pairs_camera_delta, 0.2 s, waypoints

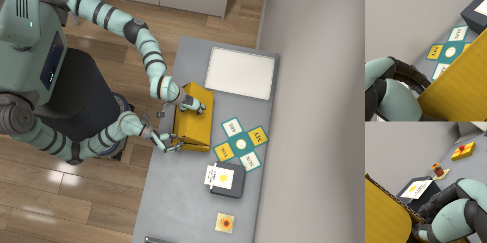R -7 72 1193, 96 -15 25, 19 97 -15, 2, tips 13 31 104, 18 45 105, 4 45 105. L 31 -38 1169, 1 28 96, -99 -10 4, 45, tips 12 -9 104, 18 -66 105, 3 -67 105. Base. Camera 1280, 0 -27 -96

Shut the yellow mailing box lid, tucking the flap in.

R: position x=-2 y=-1 z=+0 rotation rx=+0.0 ry=-0.1 rz=+0.0 grip=+2 thumb thumb_x=+0 thumb_y=-2 thumb_z=+0 index index_x=+0 index_y=+1 index_z=+0 middle middle_x=+0 middle_y=+1 middle_z=+0 | L: position x=+0 y=+0 z=+2 rotation rx=+0.0 ry=-0.2 rz=+0.1 grip=-15 thumb thumb_x=+1 thumb_y=-6 thumb_z=+0 index index_x=+0 index_y=+1 index_z=+0 middle middle_x=+0 middle_y=+1 middle_z=+0 | base forward=+0 left=+0 turn_left=+0.0
